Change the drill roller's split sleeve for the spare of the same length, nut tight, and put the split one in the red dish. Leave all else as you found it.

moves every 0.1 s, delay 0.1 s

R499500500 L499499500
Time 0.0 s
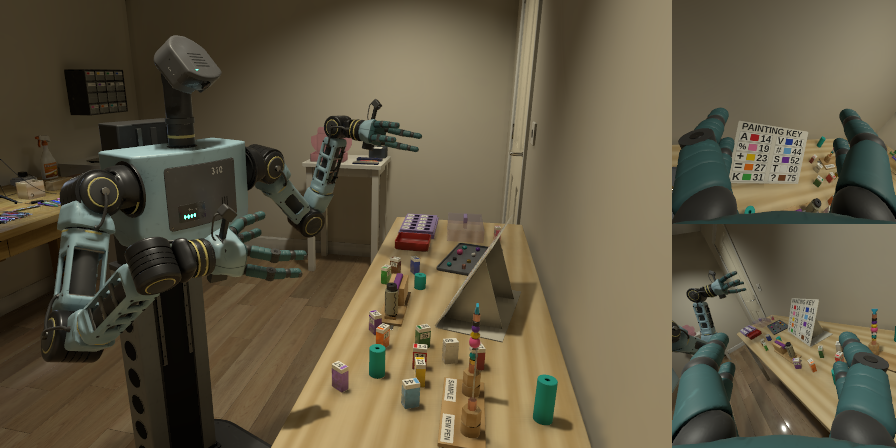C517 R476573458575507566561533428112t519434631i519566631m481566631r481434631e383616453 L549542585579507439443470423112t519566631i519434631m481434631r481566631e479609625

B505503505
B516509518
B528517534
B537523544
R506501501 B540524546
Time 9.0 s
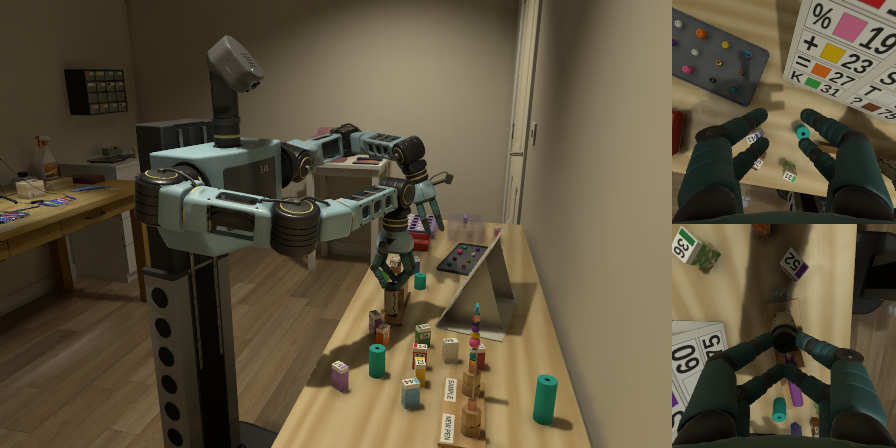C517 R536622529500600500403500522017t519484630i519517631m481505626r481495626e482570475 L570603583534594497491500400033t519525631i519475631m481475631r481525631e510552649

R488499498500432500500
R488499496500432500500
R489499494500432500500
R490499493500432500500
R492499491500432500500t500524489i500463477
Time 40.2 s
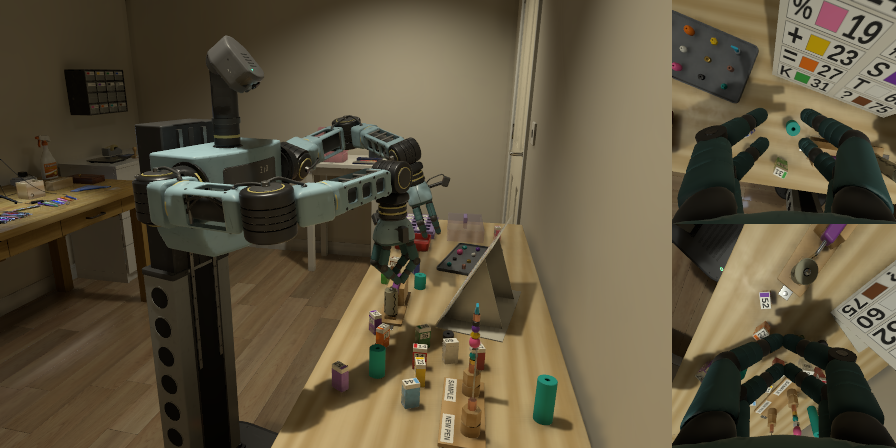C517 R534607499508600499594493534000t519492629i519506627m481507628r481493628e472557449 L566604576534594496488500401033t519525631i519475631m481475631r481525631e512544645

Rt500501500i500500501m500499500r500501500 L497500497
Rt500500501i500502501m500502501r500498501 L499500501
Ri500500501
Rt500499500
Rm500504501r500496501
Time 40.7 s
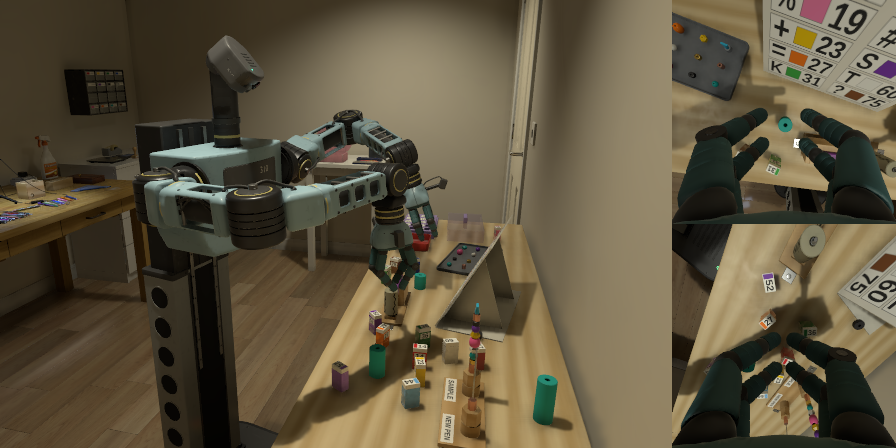C517 R533607494509600498596492528005t519489631i519511631m481510631r481490631e469557445 L564604573534594495486500401033t519525631i519475631m481475631r481525631e513541644

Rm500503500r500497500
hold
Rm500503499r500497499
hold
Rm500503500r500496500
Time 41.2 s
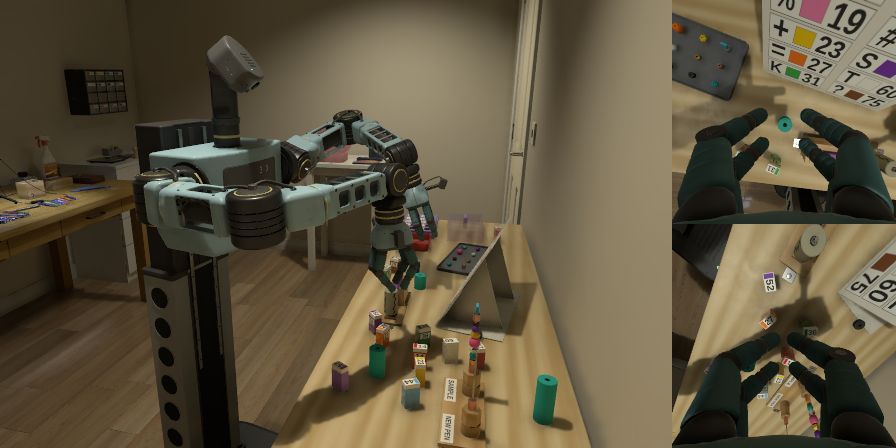C517 R533607494509600498596492529006t519489631i519511631m481514630r481486630e469557445 L564604573534594495486500401033t519525631i519475631m481475631r481525631e513541644

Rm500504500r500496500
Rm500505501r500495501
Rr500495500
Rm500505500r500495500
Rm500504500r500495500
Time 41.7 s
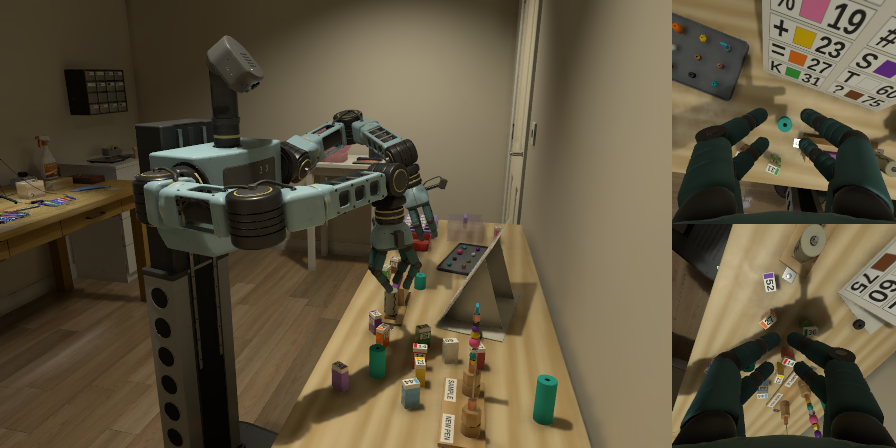C517 R533607493509600498595492529006t519489631i519511631m481519631r481480631e469557445 L564604573534594495486500401033t519525631i519475631m481475631r481525631e513541644

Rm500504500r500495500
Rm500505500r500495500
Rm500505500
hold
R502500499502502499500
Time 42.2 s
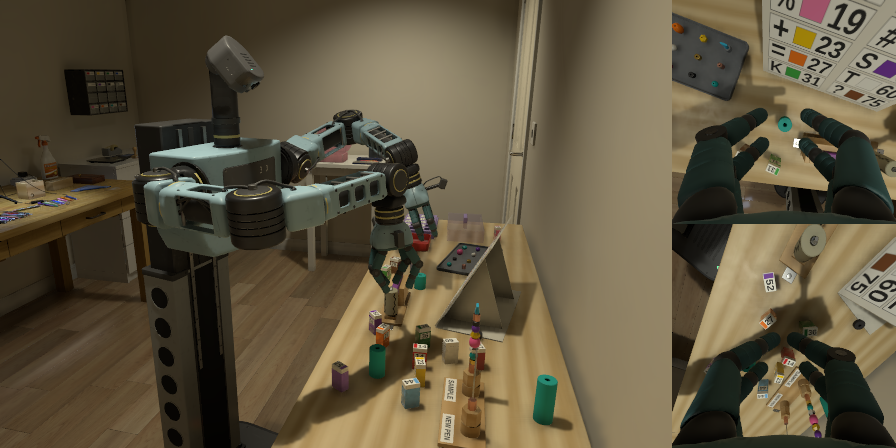C517 R533607493509600498595492529006t519489631i519511631m481526631r481473631e469557445 L564604573534594495486500401033t519525631i519475631m481475631r481525631e513541644

R506502499505505499500
R512504498508509499500
R517506498511513498500
R521508498514515497500
R522509498515516497500
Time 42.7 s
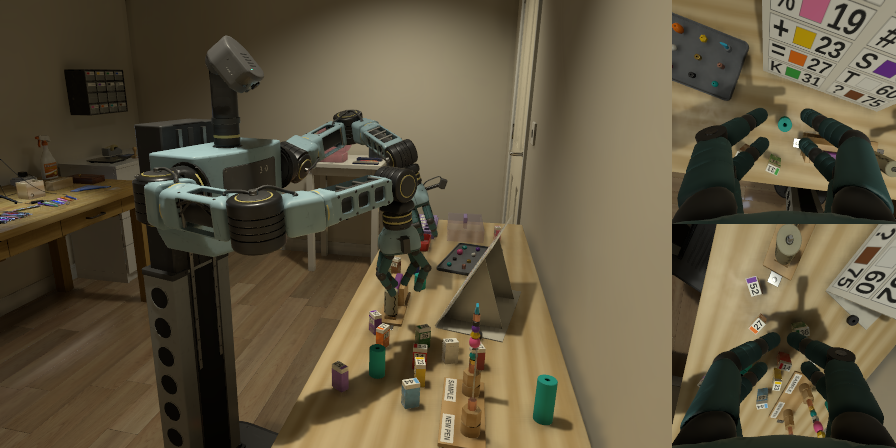C517 R538609493511599508598488516006t519489631i519511631m481527631r481473631e469559445 L564604573534594495486500401033t519525631i519475631m481475631r481525631e513541644

R523509498515517497500
R523508498515517497500
R523509498515517497500
R524508498515517497500
R523509498515517497500
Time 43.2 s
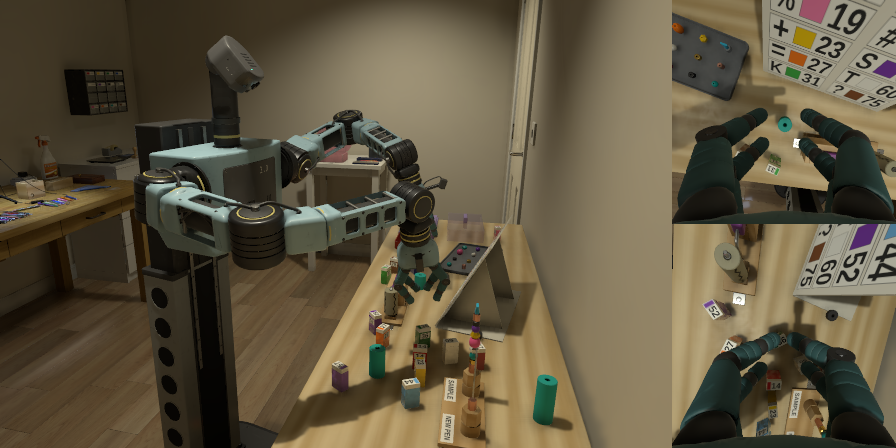C517 R549613493519595526598484487006t519489631i519511631m481527631r481473631e469565446 L564604573534594495486500401033t519525631i519475631m481475631r481525631e513541644

R523509499515517496500
R523509499515518496500
R523509498515518496500
R523509498515517497500
R523509499515517497500
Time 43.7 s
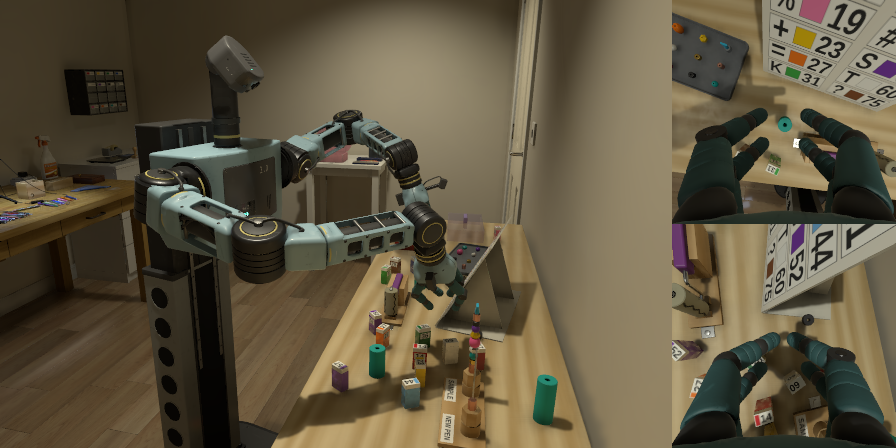C517 R562617493533585542589487456006t519489631i519511631m481527631r481473631e470573448 L564604573534594495486500401033t519525631i519475631m481475631r481525631e513541644

R522511501516517497500
R522513502516517496500
R521516503515517496500
R519519506515517497500
R517522509514517497500
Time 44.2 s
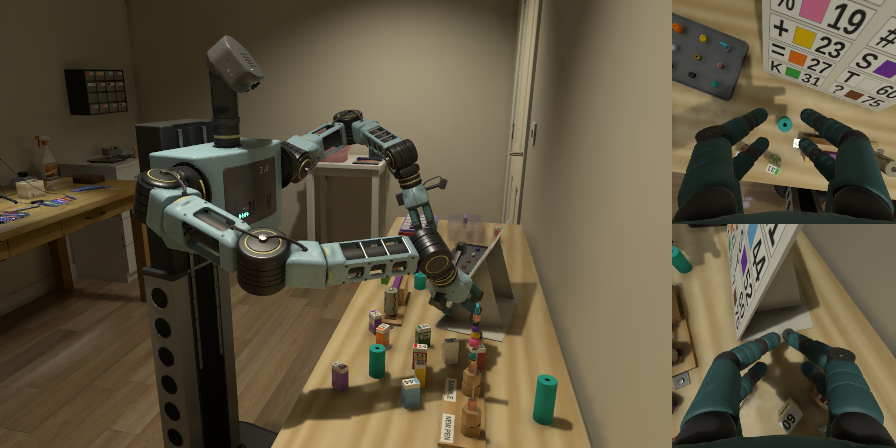C517 R571622494546574549576496435006t519489631i519511631m481527631r481473631e470579451 L564604573534594495486500401033t519525631i519475631m481475631r481525631e513541644

R515524511514516497500
R512522510511513497500
R508518508509510498500
R504511506506507498500
hold
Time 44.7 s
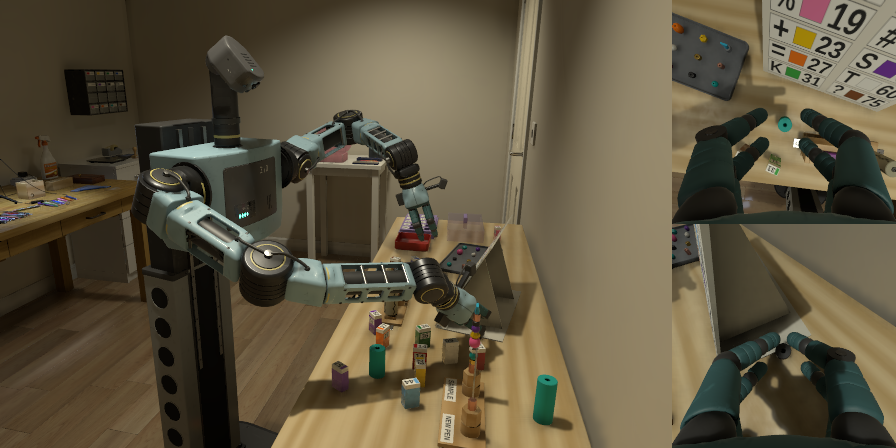C517 R578632498558563551561507421006t519489631i519511631m481527631r481473631e470586457 L564604573534594495486500401033t519525631i519475631m481475631r481525631e513541644

hold
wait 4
R499499501
hold
hold
hold
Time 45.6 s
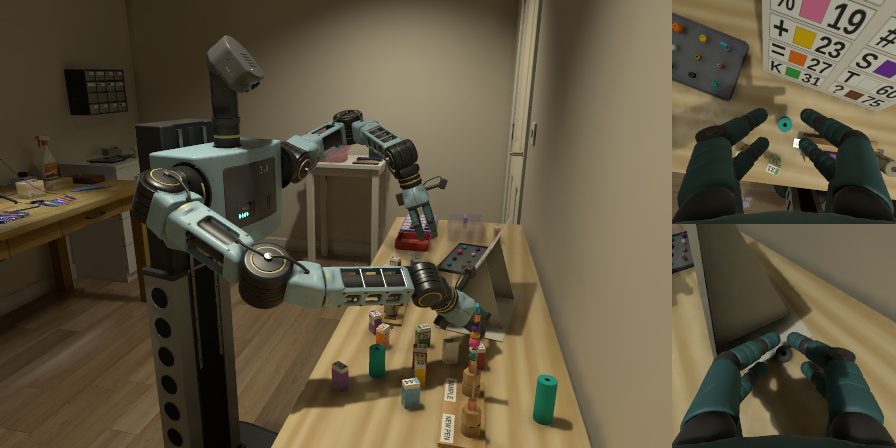C517 R578633498560562551559508420006t519489631i519511631m481527631r481473631e470588457 L564604573534594495486500401033t519525631i519475631m481475631r481525631e513541644

R501501502500499499500
R504505504500498497500
R506507505500497497500
R507508506500497496500
R506508506499498496500
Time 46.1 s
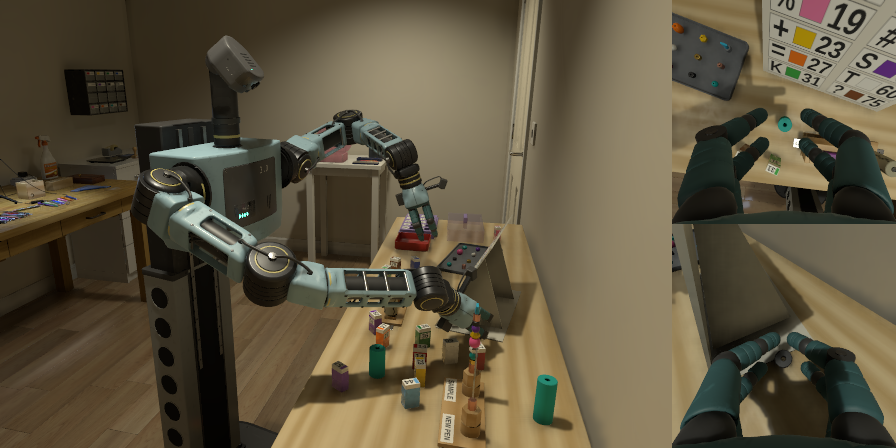C517 R581635500561560553562506422006t519489631i519511631m481527631r481473631e472589462 L564604573534594495486500401033t519525631i519475631m481475631r481525631e513541644

R506507506499498497500
R504506505
R502505504500499499500
hold
hold
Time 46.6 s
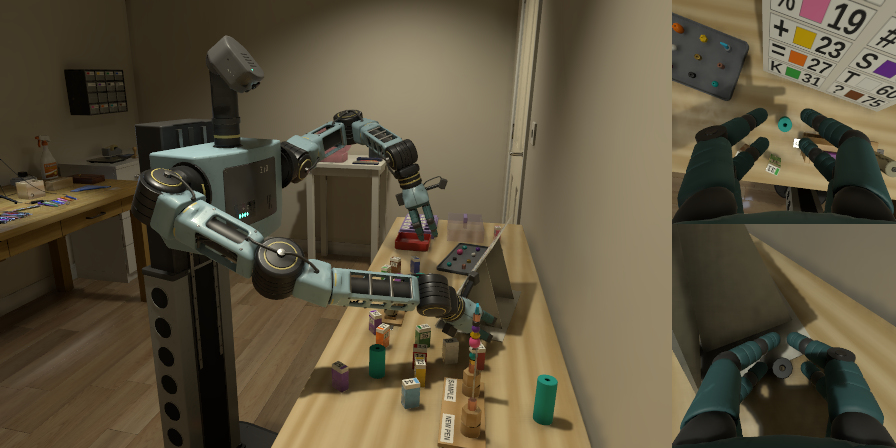C517 R583638503561558554564503423006t519489631i519511631m481527631r481473631e475589468 L564604573534594495486500401033t519525631i519475631m481475631r481525631e513541644

R499499499
hold
hold
hold
Rm500496501r500503501
Rm500497501
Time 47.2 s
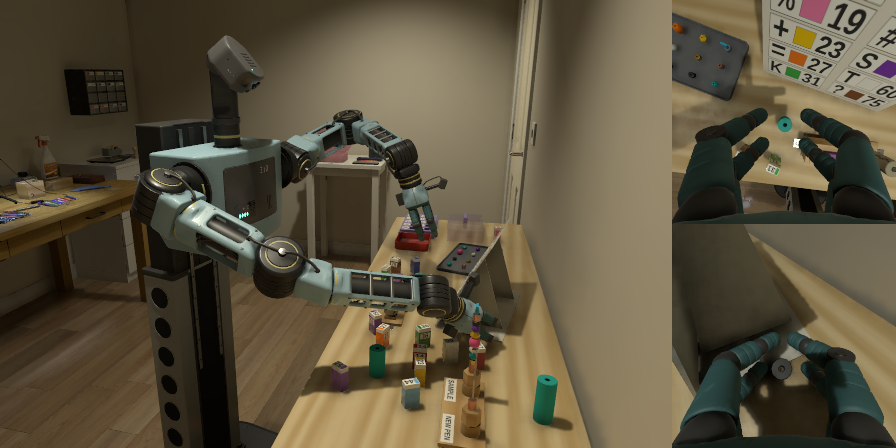C517 R584638502561558554564503423006t519489631i519511631m481527631r481473631e475588469 L564604573534594495486500401033t519525631i519475631m481475631r481525631e513541644

hold
Rm500497501r500503501
hold
Rm500497501r500503501
Rm500497501
Rm500496500r500503500
Rm500496500r500504500
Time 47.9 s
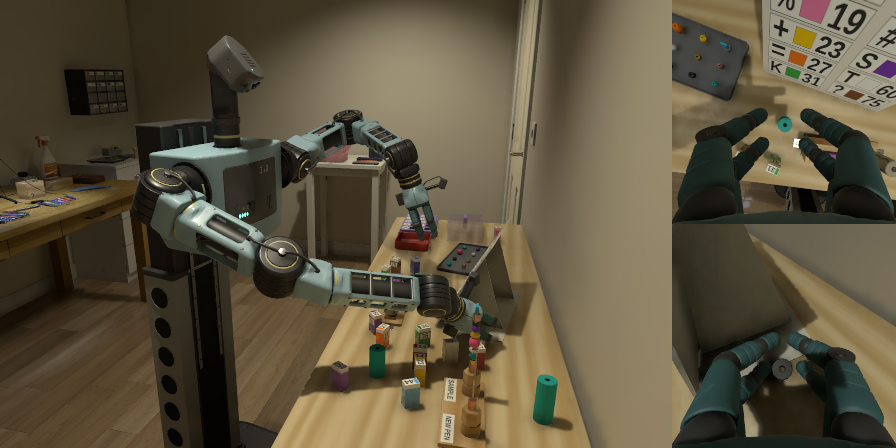C517 R584638502561558554564503423006t519489631i519511631m481522633r481478633e475588469 L564604573534594495486500401033t519525631i519475631m481475631r481525631e513541644

Rm500495499
Rm500495499r500504500
Rm500495499
hold
R497498499r500504500
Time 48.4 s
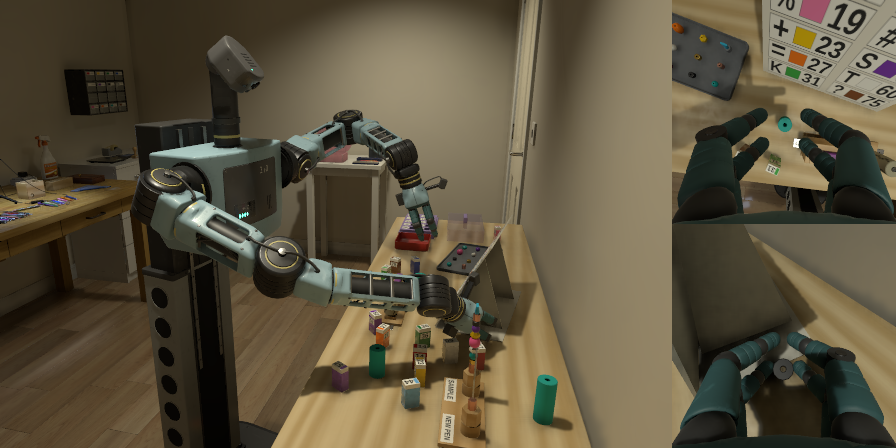C517 R583638502561558554564503423006t519489631i519511631m481518633r481480633e475588469 L564604573534594495486500401033t519525631i519475631m481475631r481525631e513541644

R492493495
R487487490
R481482486r500505499
R477477485500501500500
R473470487500502500500
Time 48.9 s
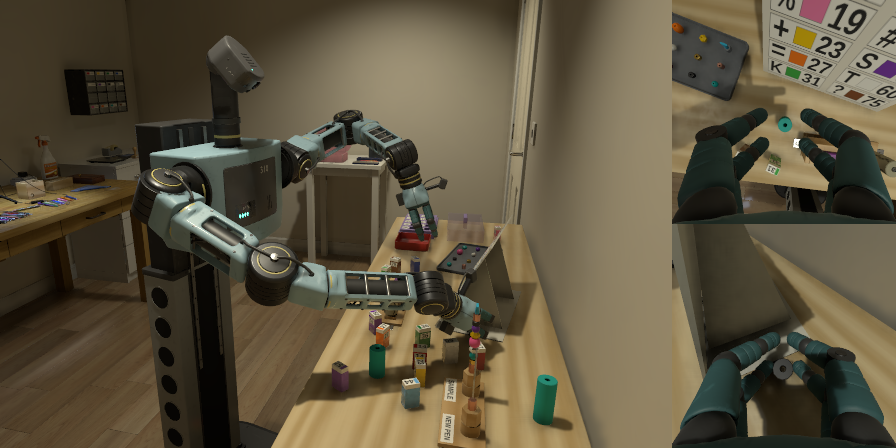C517 R580634500561558553564503423006t519489631i519511631m481518633r481480634e471589461 L564604573534594495486500401033t519525631i519475631m481475631r481525631e513541644

R469463488500503501500
R465461486499504501500
R462464482499505502500
R458473473499506502500
R455481465498507502500
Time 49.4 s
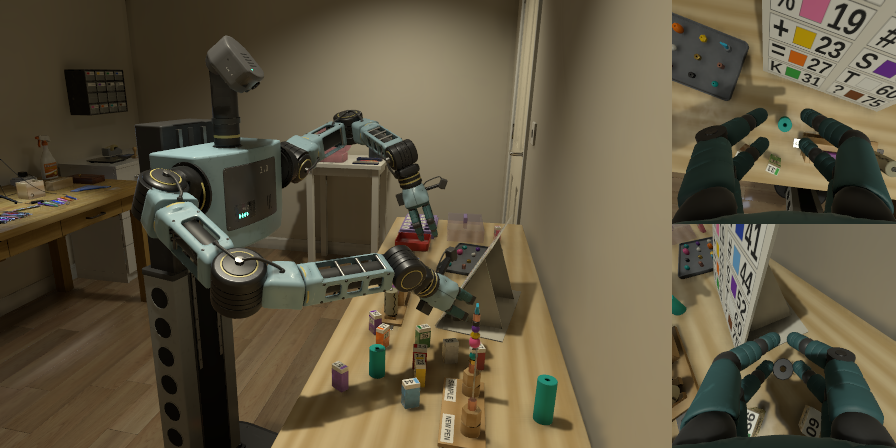C517 R567620493564560549559502419006t519489631i519511631m481518633r481480634e459584441 L564604573534594495486500401033t519525631i519475631m481475631r481525631e513541644

R452489459498508502500
R452493456498509502500
R452496455498509503500
R454497453498509503500
R456498451497509503500
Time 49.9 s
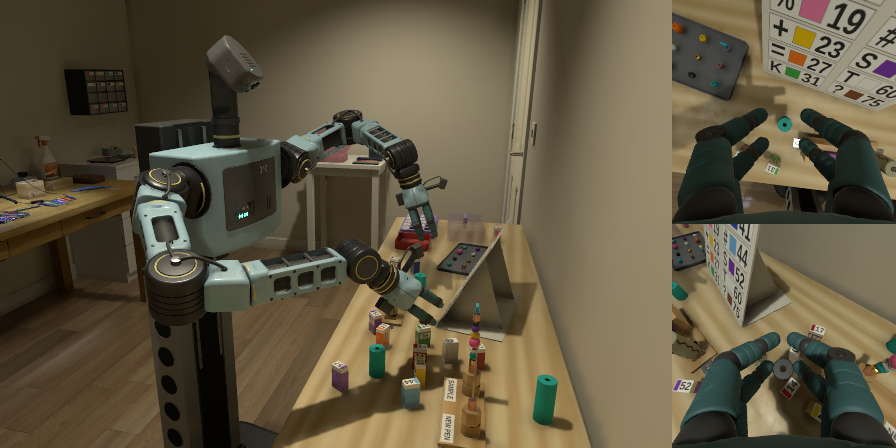C517 R545615473568563537547501412006t519489631i519511631m481518633r481480634e434579425 L564604573534594495486500401033t519525631i519475631m481475631r481525631e513541644

R459499449497510503500
R462500447497510503500
R464500445497510503500
R466501443497510503500
R468501442497510503500
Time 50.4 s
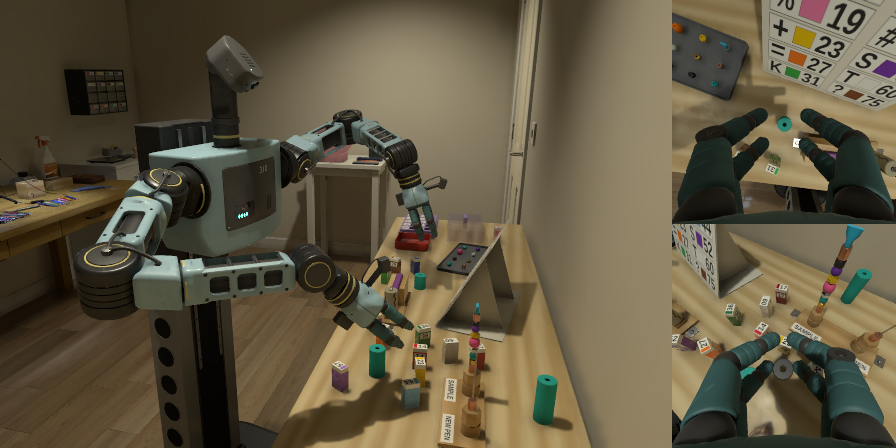C517 R529615453570567525534499406006t519489631i519511631m481518633r481480634e416574421 L564604573534594495486500401033t519525631i519475631m481475631r481525631e513541644

R469503442497511503500
R470505443497510503500
R474509449498509502500
R478514456498508502500
R483522467498506501500
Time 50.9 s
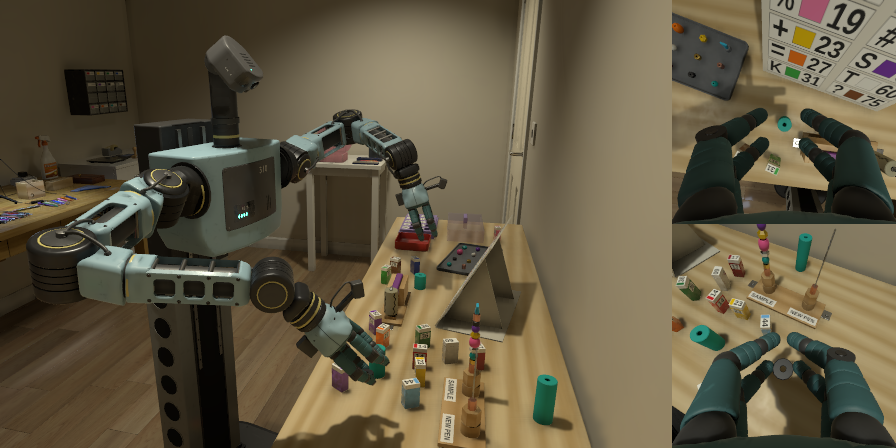C517 R515617426570571511519497402006t519489631i519511631m481518633r481480634e400567422 L564604573534594495486500401033t519525631i519475631m481475631r481525631e513541644

R488528476498504501500
R493533485
R496535491
R498533495
R498528497
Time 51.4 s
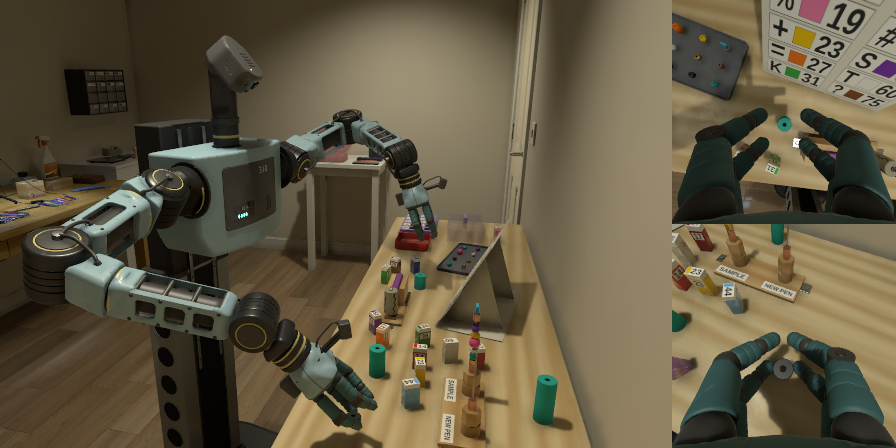C517 R511631417570572507515495401006t519489631i519511631m481518633r481480634e400570422 L564604573534594495486500401033t519525631i519475631m481475631r481525631e513541644

R498517499
hold
hold
hold
hold
hold
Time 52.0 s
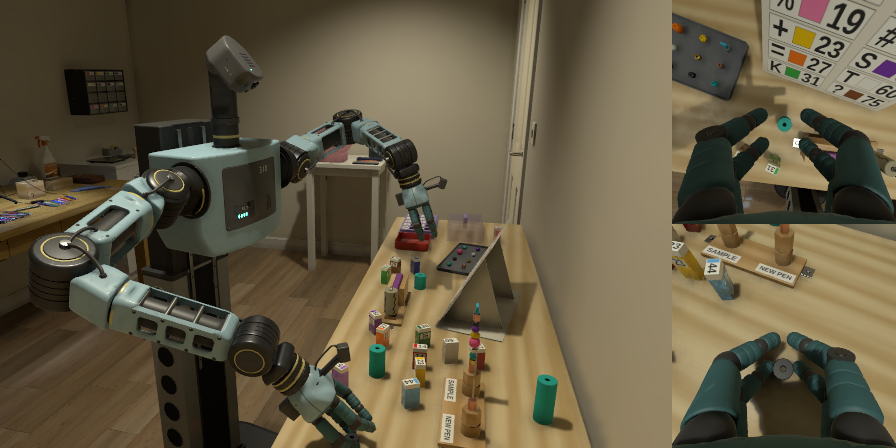C517 R511637416569572506514495401006t519489631i519511631m481518633r481480634e401571422 L564604573534594495486500401033t519525631i519475631m481475631r481525631e513541644

R501500501
hold
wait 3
R499501500
R499502500
R499504501
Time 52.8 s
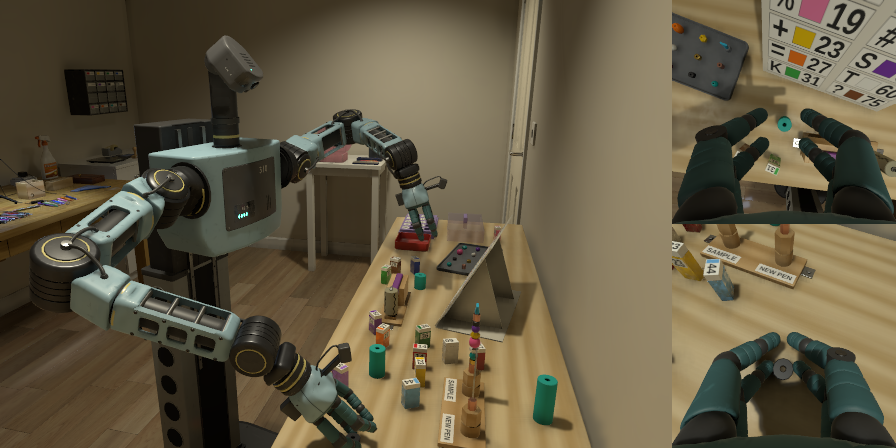C517 R511637416570572506514495401006t519489631i519511631m481518633r481480634e401572422 L564604573534594495486500401033t519525631i519475631m481475631r481525631e513541644

R499504501
R499505501
R499504500
R499499500r500503499
Rr500502500
